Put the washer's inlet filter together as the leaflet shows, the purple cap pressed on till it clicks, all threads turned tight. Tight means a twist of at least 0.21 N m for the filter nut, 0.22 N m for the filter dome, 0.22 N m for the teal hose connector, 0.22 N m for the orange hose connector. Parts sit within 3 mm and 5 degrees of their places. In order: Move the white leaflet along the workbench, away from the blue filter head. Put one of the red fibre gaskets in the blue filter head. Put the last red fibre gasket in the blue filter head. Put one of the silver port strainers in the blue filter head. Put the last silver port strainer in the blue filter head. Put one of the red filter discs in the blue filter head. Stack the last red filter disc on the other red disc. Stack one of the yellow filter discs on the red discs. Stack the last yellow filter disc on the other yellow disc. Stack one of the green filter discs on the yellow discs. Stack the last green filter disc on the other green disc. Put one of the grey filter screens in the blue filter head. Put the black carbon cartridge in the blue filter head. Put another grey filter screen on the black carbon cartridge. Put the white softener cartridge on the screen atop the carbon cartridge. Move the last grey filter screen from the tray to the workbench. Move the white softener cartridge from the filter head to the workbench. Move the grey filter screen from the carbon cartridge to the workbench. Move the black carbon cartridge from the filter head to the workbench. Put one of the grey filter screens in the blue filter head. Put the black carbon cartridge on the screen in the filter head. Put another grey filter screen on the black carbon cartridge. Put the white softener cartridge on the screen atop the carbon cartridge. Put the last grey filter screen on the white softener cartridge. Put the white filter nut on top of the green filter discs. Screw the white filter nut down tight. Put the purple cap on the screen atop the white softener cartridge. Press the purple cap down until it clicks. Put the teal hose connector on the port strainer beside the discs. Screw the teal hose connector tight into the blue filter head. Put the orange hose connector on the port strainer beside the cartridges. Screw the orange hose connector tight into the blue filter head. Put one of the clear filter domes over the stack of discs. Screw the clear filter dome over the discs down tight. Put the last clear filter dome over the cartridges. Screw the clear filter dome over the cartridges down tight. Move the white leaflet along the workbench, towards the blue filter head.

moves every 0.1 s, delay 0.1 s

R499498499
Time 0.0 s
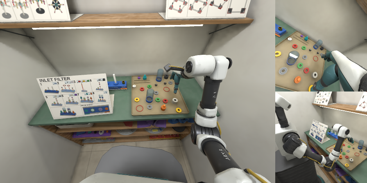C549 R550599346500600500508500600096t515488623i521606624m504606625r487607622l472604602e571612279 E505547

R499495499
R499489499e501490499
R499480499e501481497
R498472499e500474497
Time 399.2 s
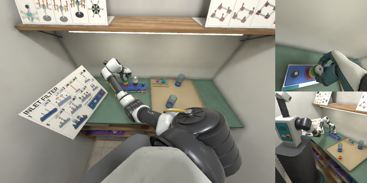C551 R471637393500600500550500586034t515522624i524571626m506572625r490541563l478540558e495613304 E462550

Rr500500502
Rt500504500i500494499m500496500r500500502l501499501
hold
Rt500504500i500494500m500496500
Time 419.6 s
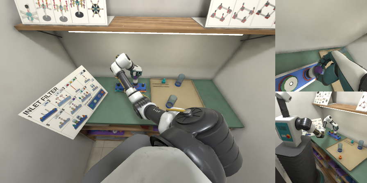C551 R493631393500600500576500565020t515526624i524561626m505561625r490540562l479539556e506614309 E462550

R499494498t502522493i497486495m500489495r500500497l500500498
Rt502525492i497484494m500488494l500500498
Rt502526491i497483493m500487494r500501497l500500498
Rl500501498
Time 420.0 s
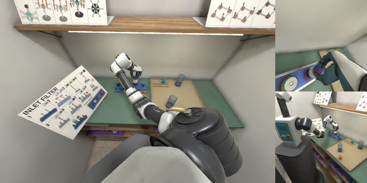C551 R493631392500600499576500566020t515527624i524561626m506561625r490541558l479540553e505614309 E462550

Rr500501498
hold
Rt501513496i499491497m500493497
Rt500499500i500499500m500499500r500500501l500500501
Rt500498500i500502500m500502500
Rt500496500i499504500m500504500
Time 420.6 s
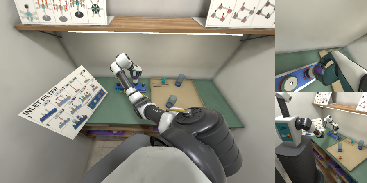C551 R493630392500600499576500565023t515525624i524563626m506563626r490541558l478541552e505614309 E462550

Rt500491500i500512499m500511499r500500502l500500501
Rt500490500i500517498m500516498r500499504l501499504
Rt500494500i500511499m500511499r500499504
Ri500504500m500504500r500500504l500500503
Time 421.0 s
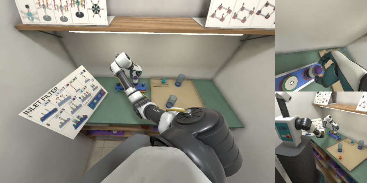C551 R493630393500600500576500565048t515516624i524579625m506578624r490540562l479540556e505614310 E462550

Ri500499501r500501503l500500502
Rr500500502
R504492500t500501500r500500502l500500502
R512481502500501500500
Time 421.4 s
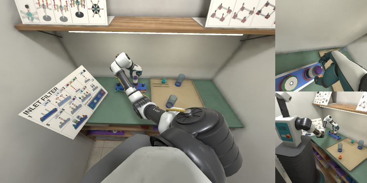C551 R493629393500600500576500565047t515516624i524578626m506578625r491540565l479540558e506614310 E462550

R525478506501503500500l500500501
R540486510501504500500
R551498512500504499500l500499501
R556504514500503500500
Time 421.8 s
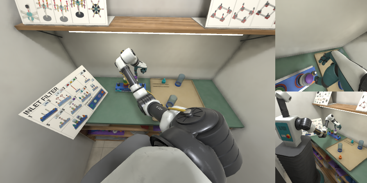C551 R507625397500600500578500562047t515516624i524578626m506578625r490540566l478539559e516612315 E462550

R555508514500503500500
R554510514500503500500
R552513513500503500500
R552515513500503500500
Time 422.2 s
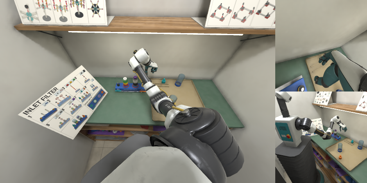C551 R525629402500600500580500559047t515516624i524578626m506578625r490540566l478539560e529612317 E462550

R552517513501503500500
R551518513501503499500
R550521513500503499500
R548524512500503500500
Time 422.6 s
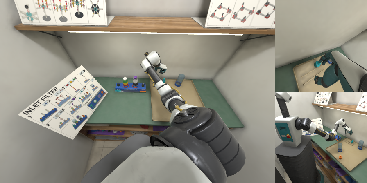C551 R548637409500600499583500556046t515516624i524578626m506578625r490540566l478539560e547608319 E462550

R542526510501504500500
R532527507501504500500
R520522504
R508511501
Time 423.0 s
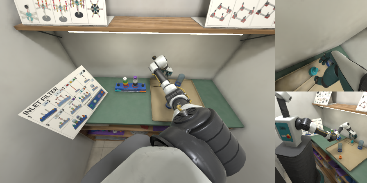C551 R561648413500600499586501552046t515516624i524578626m506578625r490540566l478539560e551606319 E462550

R501502499
hold
hold
R500498499
hold
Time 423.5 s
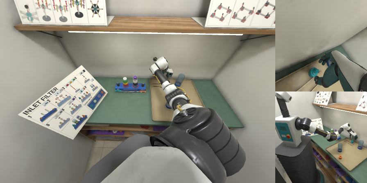C551 R562649413500600500586500552046t515516624i524578626m506578625r490540566l478539560e551606319 E462550

hold
R500509498
R500520498
R500525498
R499521499
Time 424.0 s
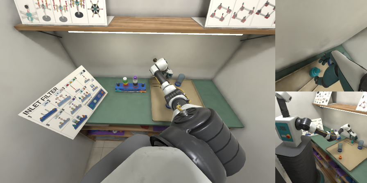C551 R562653413500600500586500552046t515516624i524578626m506578625r490540566l478539560e550607319 E462550

R499517498
R500512498
R500506498
hold
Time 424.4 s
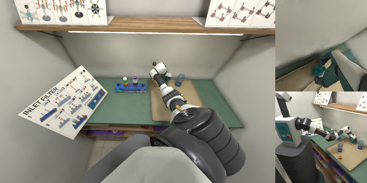C551 R562661413500600500586500552046t515516624i524578626m506578625r490540566l478539560e547608318 E462550

hold
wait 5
Rt500504500i500494499m500495500
hold
Rt500504500i500494500m500495500
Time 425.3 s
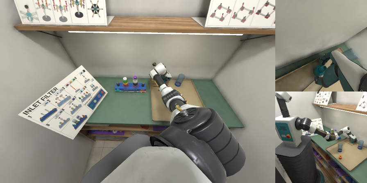C551 R562662413500600500586500552044t515517624i524576626m506576625r490540566l478539560e546609318 E462550

Rt500503500i500496500m500495500
Rt500503500i500496500m500496500
Rt500503500i500495500m500495500
Rt500504500m500495500
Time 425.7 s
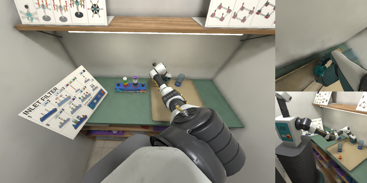C551 R562662413500600500586500552033t515522624i524569625m506570625r490540566l478539560e546609318 E462550

Rt500499500i500496500m500498500
Rt500501500i500499500
Rt500506499i499498499m500498499r500500499l501500499
Rt500510498i499497499m500496498r500500497l501500497
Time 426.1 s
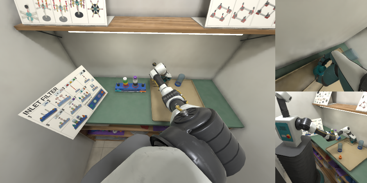C551 R562662413500600500586500552031t515521624i524566625m506568625r490540566l478539560e546609318 E462550

Rt500508499m500497499
R499493498m500496499r500500497l501500497
R499485498r499500497l501500497
R497474497500497500500
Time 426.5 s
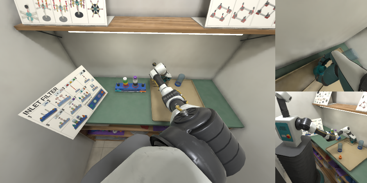C551 R562661413500600500586500552029t515523624i524566625m506567625r491540562l479539556e547608318 E462550

R492465495500492500500t500508499r500500497l500500498
R485458492500487500500
R476456488500485500500t500508498i500496499r500501497l500501498
R469454486500484500500
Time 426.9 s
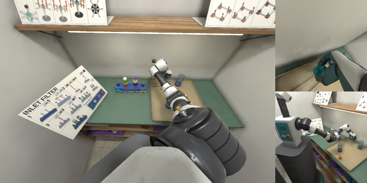C551 R558648411500600500579500562028t515523625i524566625m506567625r490540559l479539554e556608315 E462550

R465456485500483500500
R463457484500482500500m500495498r500501499l500501499
R463460484499482500500
R465464485499482500500
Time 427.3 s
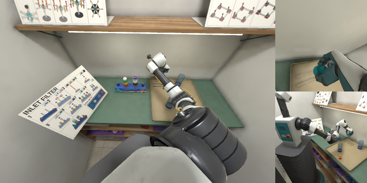C551 R545631406501600501563499578028t515523624i524566625m506567625r490541557l479540552e560607314 E462550

R471472487499482500500r499501499l500501499
R480481491500485501500
R491490495500492501500
hold
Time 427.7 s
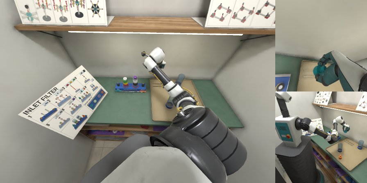C551 R535622401501600500546499589028t515523624i524566625m507567625r490542556l478542551e561606315 E462550

hold
hold
hold
hold
R499498500
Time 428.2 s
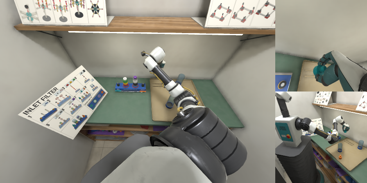C551 R535622401500600500544500590028t515523624i524566625m507567625r490542556l478542551e562606315 E462550

hold
hold
hold
B500500501
B501501509
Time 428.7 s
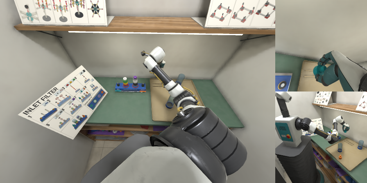C551 R535622401500600500544500590028t515523624i524566625m507567625r490542556l478542551e562606315 E462550

B503503524
B505505541
B507506555
B509507563
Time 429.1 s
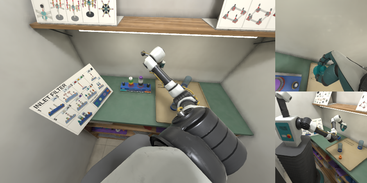C551 R534622401500600500544500590028t515523624i524566625m507567625r490542556l478542551e563606314 E462550

B509508566
B508508565
B507507557
B506506545
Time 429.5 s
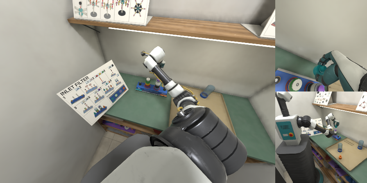C551 R535622401500600500544500590028t515523624i524566625m507567625r490542556l478542551e562606314 E462550

B504504530
R501498499 B502501513
hold
hold
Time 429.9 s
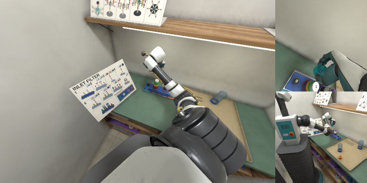C551 R535622401500600500544500590028t515523624i524566625m507567625r490542556l478542551e563606315 E462550

hold
hold
hold
hold
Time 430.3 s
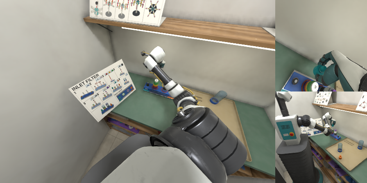C551 R534622402500600500544500590028t515523624i524566625m507567625r490542556l478542551e561606315 E462550

hold
hold
R491508495500494500500
R482518491500488500500
R474529486500485500500
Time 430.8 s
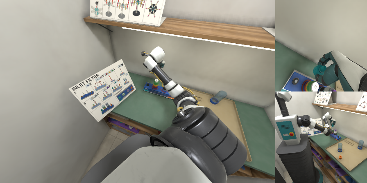C551 R533624401500600500539500592028t515523624i524566625m507567625r490542556l478542551e561608313 E462550

R472534485500485500500
R475536487500486500500
R482530491500488500500
R490518495500493500500
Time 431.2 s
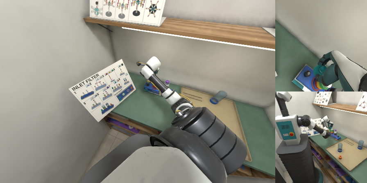C551 R523638396500600500521500598028t515523624i524566625m507567625r490542556l478542551e559616306 E462550

R496507497
hold
R499499499t501509499i499497500m499496499r500501500
hold
